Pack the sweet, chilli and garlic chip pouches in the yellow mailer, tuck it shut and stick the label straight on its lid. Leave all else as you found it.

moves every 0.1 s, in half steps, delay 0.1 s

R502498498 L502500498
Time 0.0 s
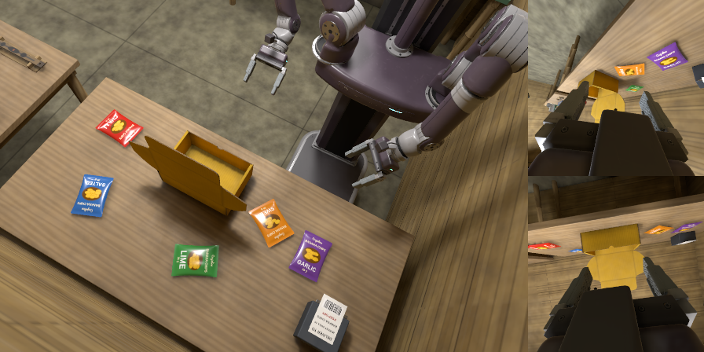C566 R515737433461550423590503456094e524642492 L586727354436576489510494401094e634617375

L502500500
L505504507501504496500
L513508519504512489500
L521516529506520481500
L531520531503526474500e494494501
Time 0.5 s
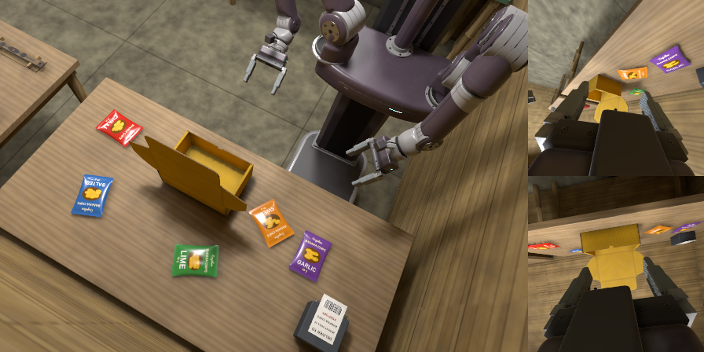C566 R515737433461550423590502456094e524642492 L587728357440579494504495400094e633617375

L544524527499532465500e495492507
L556522513492534460500e494490509
L563518492484536456500
L560512467474538458500e487488504
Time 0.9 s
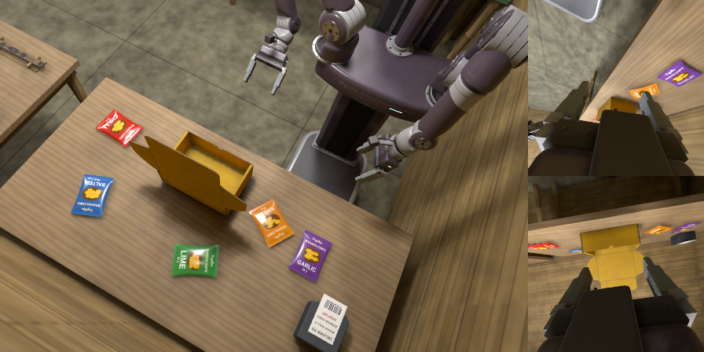C566 R515737433461550423590502456094e524642492 L597733361461592502481494402094e632615375

L549502440463538462500e492490511
L529486418453536468500
R502498500 L504472407447534479500
L482462409445532489500
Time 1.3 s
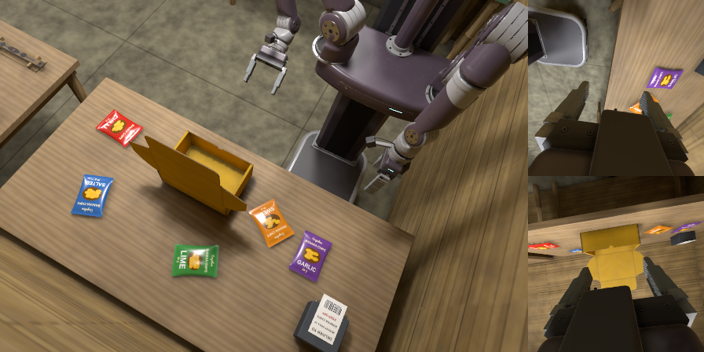C566 R515737433461550423590502456094e524642492 L605732348484597483453477415094e630613376

L462452417447532498500
L451450431454530505500
L447452447464526509500
L455460462473520511500
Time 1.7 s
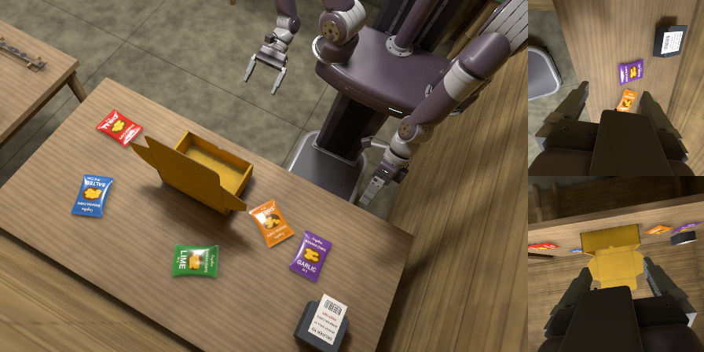C566 R515737433461550423590502456094e524642492 L598724333480588457437454437094e632613381

L466470477482514509500
L482484490491508504500
hold
hold
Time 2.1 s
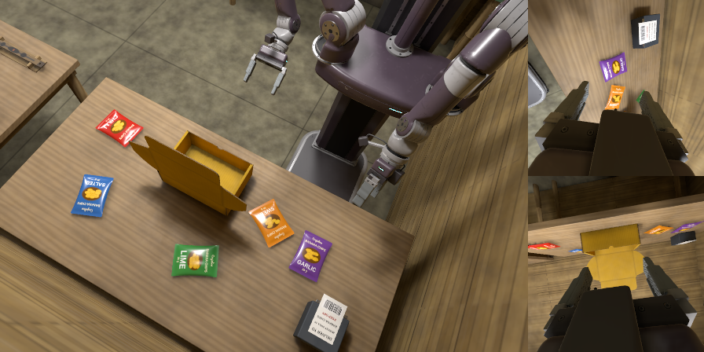C566 R515737433461550423590502456094e524642492 L590718328470580448434443451094e635615385

L502500498500500502500
hold
B502499496
B511497483
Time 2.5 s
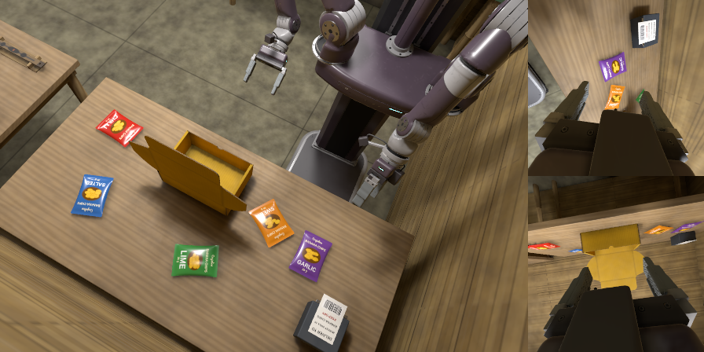C566 R515737433461550423590502456094e524642492 L590718328469579448434442451094e635616385

B522494465
B532491450
B538489441
B538489441
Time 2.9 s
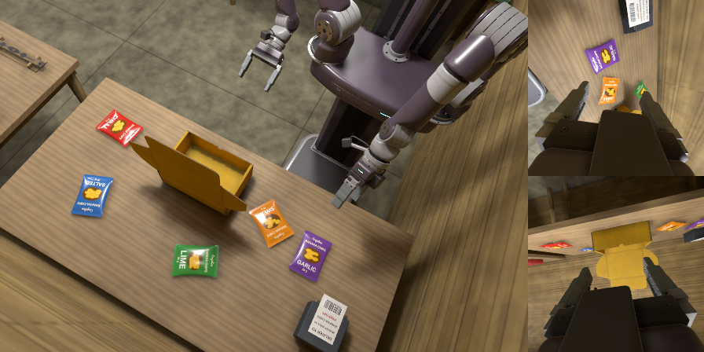C566 R508736437453550427585503447094e523642494 L572718325464579451429442459094e625616378

B532490449
B522493465
B510497484
hold
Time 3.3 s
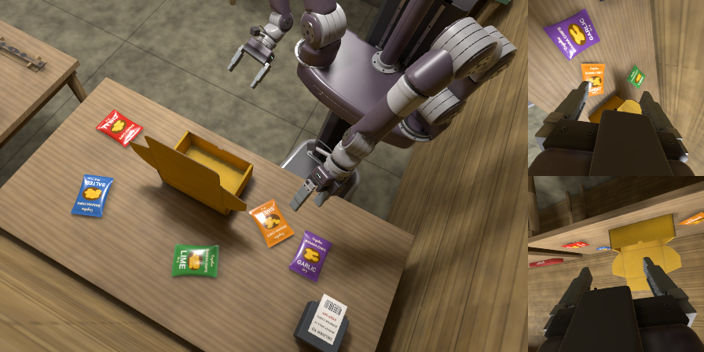C566 R499737442444550434577502437094e522642498 L548719322458580456425443468094e606615368

hold
hold
hold
hold
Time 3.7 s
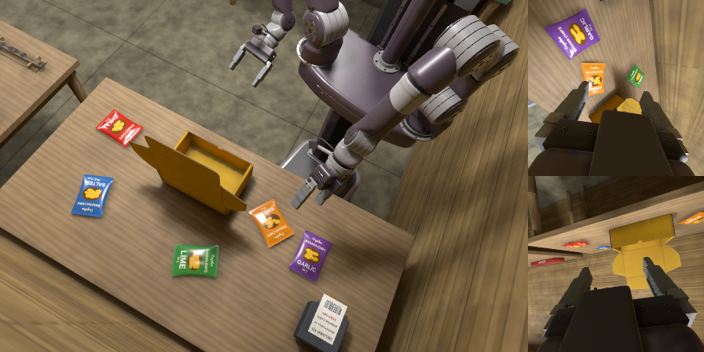C566 R501736443444550434577502436094e522642498 L549718323458579456425442468094e605616368

hold
hold
hold
R478492496517498497460 L495510497502508502460
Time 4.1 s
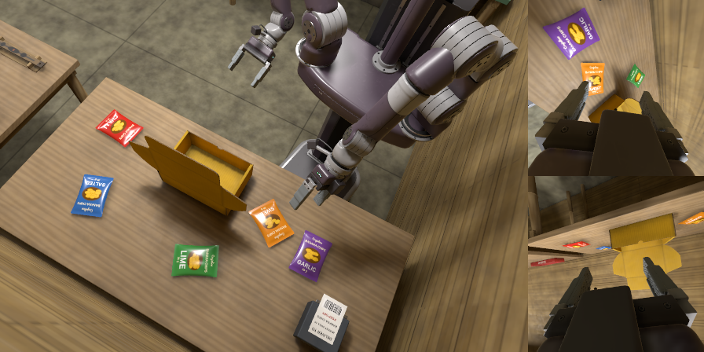C566 R500737443444550434577502436094e522642498 L548718323458579456425443468094e605616368

R453486493534496495460 L484522497504516503460e505528495
R448486485542494494460e469446429 L483528494505520503460e511540496
R455488481542494494484e472468458 L485526493504518503460e515542497
R459488482544494493500 L486524497501518504460e504534491
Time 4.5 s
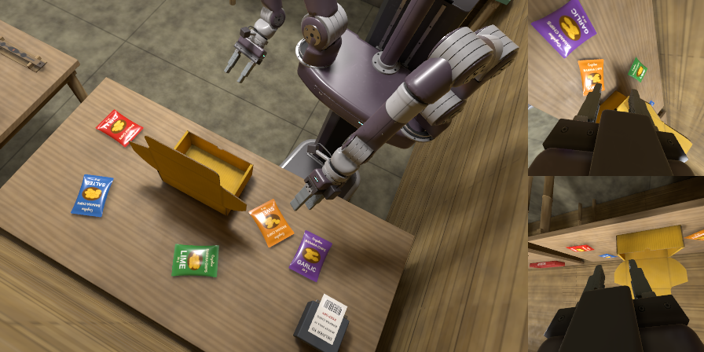C566 R492735441447564445579514440040e515631484 L545723322452580463423442475036e606621367

R462490474553490492500 L484530499503522505479
R467492459558486495500 L478540498507530505500
R481498443562482498500 L472546496509534506500
R494504429561478502500 L470548498507536505500
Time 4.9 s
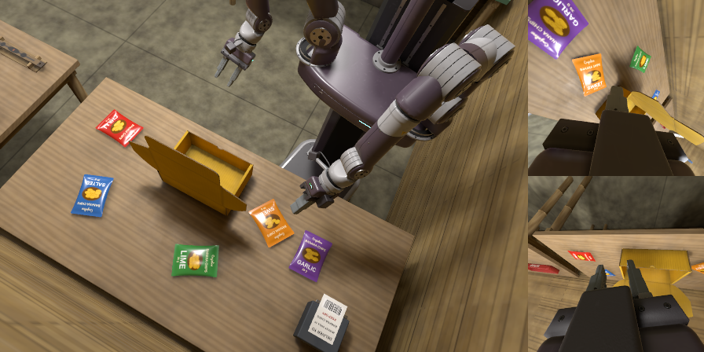C566 R484733435454583469584530456040e509618457 L541729322444579474421440487000e602625360

R515510417556476505500 L472548498507536507500
R533516409550474506500 L473546501507536507500
R546522403539472508500 L475544501507534507500
R554526405531472510500 L476540499507532507500
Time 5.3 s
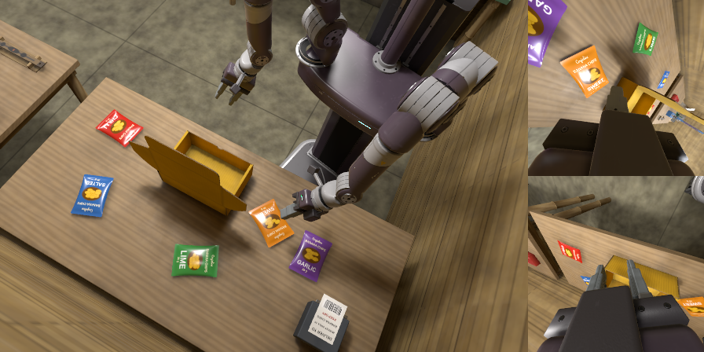C566 R487736416454589494588545486040e515615425 L534740321437578493422437504000e593633347

R557528407522472515500 L478536498505530507500
R559530410515474515500 L480532498505526505500
R561530410509476514500 L482530500503524505500
R561530408505478515500 L484530501503524505500
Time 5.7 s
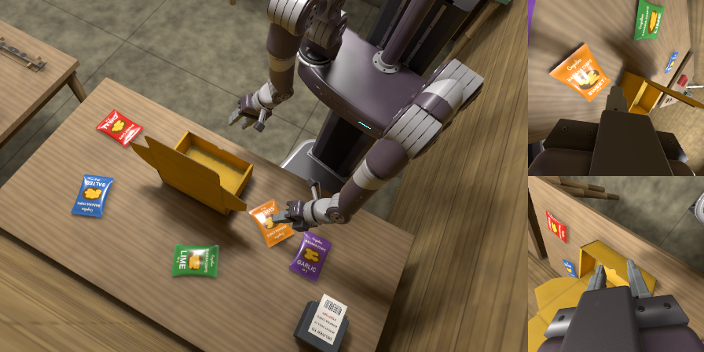C566 R498742399447585499585552509040e527624397 L530747320435575508426434516000e588642338

R563530409501478515500 L484528501503524505500
R563532409497478514500 L484526499505522505500
R565532409495480513500 L486526499505520505500
R565532409493480515500 L486526499503520505500
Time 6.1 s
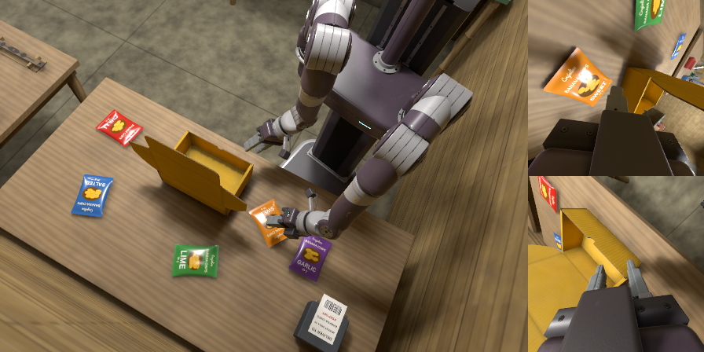C566 R512750378438578491575562524040e546634381 L526754320435573523432431527000e585651332

R567534409491482515500 L485526501503520505500
R567534409489482512500 L485526501503520505500
R565534409490482510500 L485526501503520505500
R565532409488482510500 L486524499504520503500
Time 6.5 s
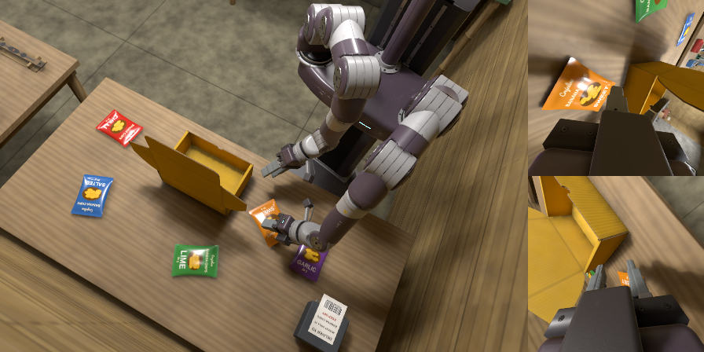C566 R527757359433571479564570530040e564646373 L523760319437570534439429535000e583661328

R567532409486482509500 L486524499504520503500
R567532411486484507500 L485524501503518505500
R556528424489486506500 L487520502501516504500
R545522438491488504500 L490516500502512502500
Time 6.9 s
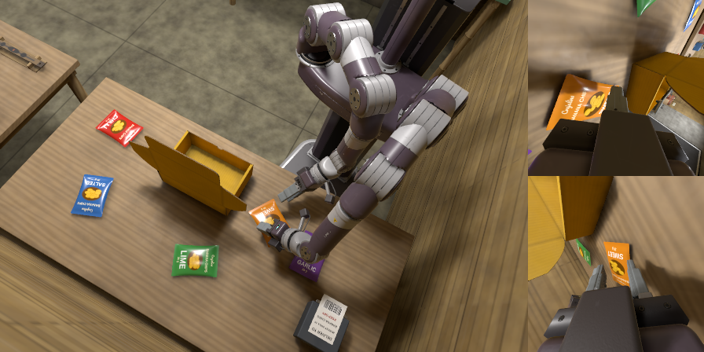C566 R539763343431565468557576531040e577657371 L520765319441568544445427540000e581672325

R526514460493492503500 L494508501502508502500
R509504484
hold
L501498504
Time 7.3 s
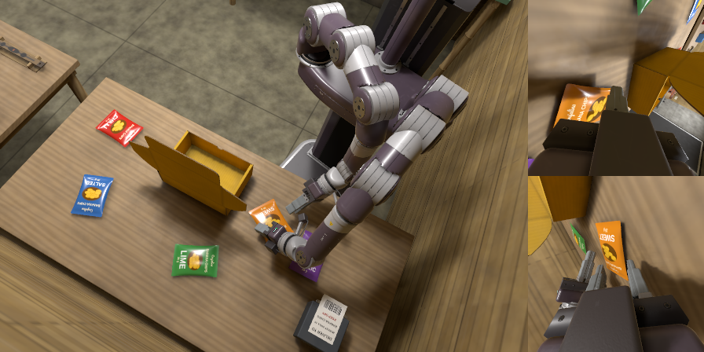C566 R546767334431561461553579531040e582664370 L519768318443566548449425543000e581677325

hold
hold
Re491500513
R497496504 L499496504
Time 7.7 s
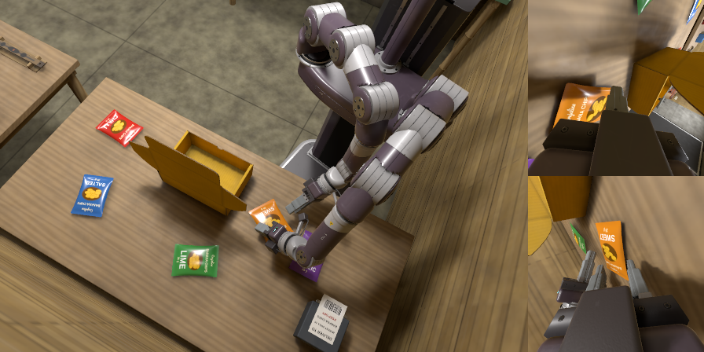C566 R545767334431561461553579531040e582664370 L519768319443566548449425543000e581677325

hold
hold
hold
R494508499 L500522500
R486518497 L498544498
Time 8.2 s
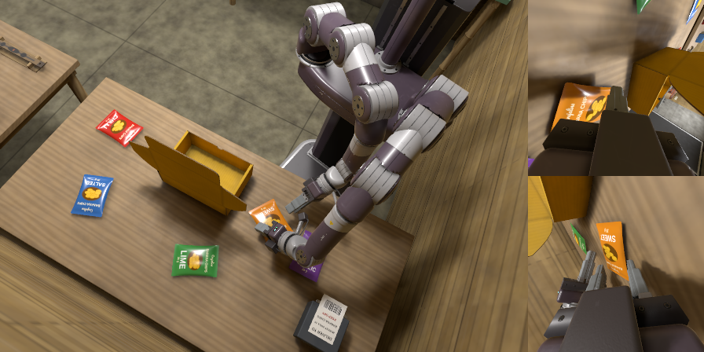C566 R545766334431561461553579531040e581663371 L519767319443566548449425543000e581677325

R482524496 L496546497
R483520494 L495530497498500500500
R477512491 L498516500
R470504486e469508500 Le502512502
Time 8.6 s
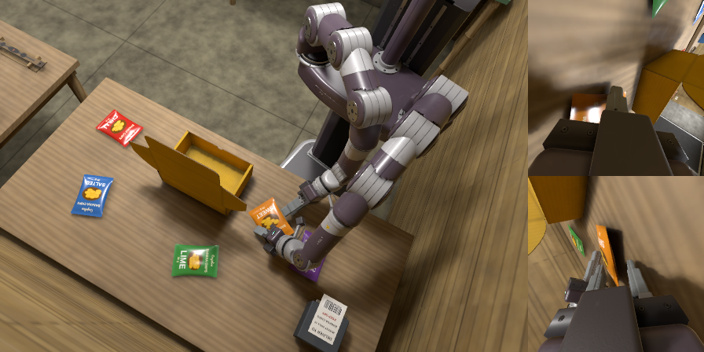C566 R542770333431561461553579531040e579668369 L518774318443566549449425543000e581686325

R465500481
R465498481 L499510504
R473492484 L499508504
R480488490 L497506504
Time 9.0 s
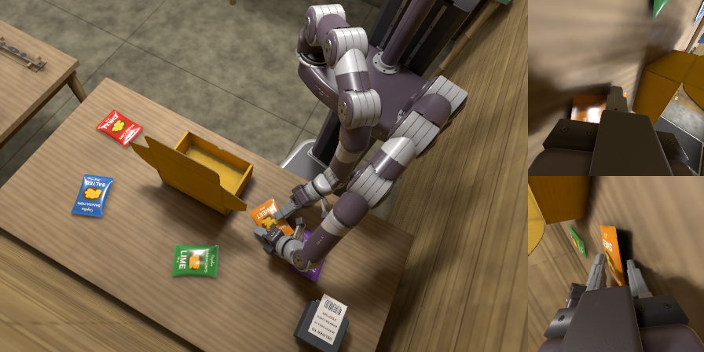C566 R536771329431561461553579531040e573669369 L518775318443566549449425543000e581687325

R481482492
R481482492 L497504504
R487488495
hold
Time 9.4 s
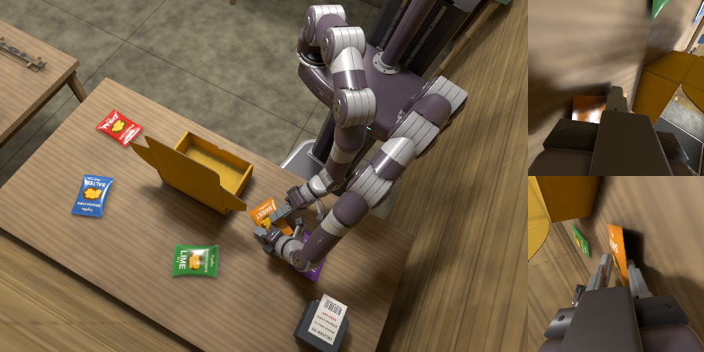C566 R532769327432562461553579531040e569667368 L517775317443566548449425543000e581687325

hold
hold
R500498502500500500495
hold
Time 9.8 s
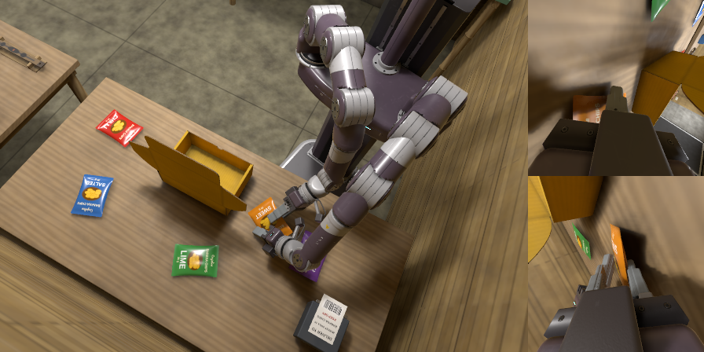C566 R531768326432562461553579531040e569666368 L517775317443566548449425543000e581686325

R500498502498500500495
hold
R500498502500500500495
hold
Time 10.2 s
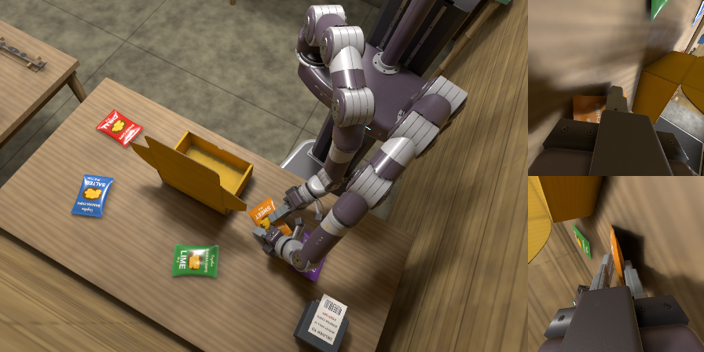C566 R531768326432562461553579531026e569666368 L517774317443566548449425543000e581686325

R500498502500500500495
hold
R500498500500500500495
hold
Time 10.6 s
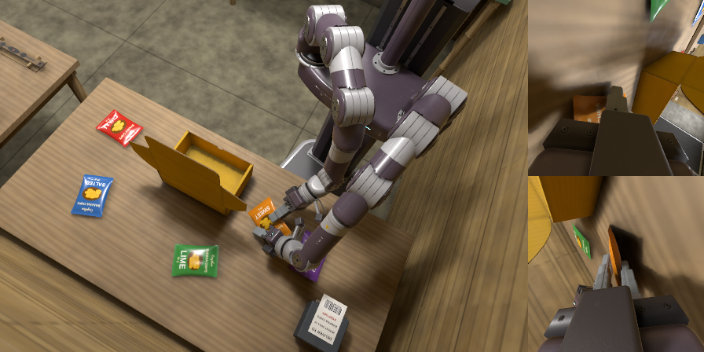C566 R531768326432562461553579531017e569666368 L517774317443566548449425543000e581686325

R500498502500500500495
R500498502
hold
hold
R500496502498500502495 L503506505
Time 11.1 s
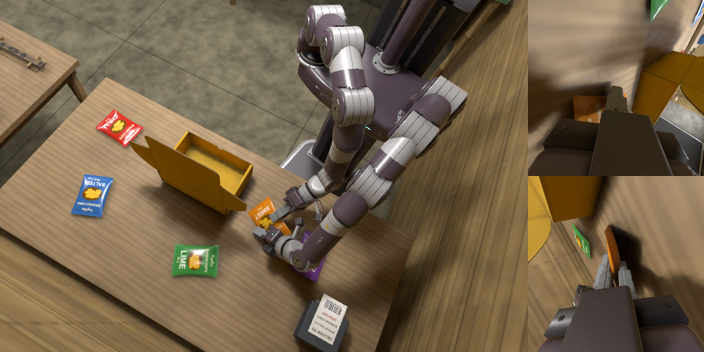C566 R531768326432562461553578531015e569666368 L517774317443566548449425543000e581686325

hold
R500496502500500500500 L501506504
R500496502 L501504504
R500494502 L500500502
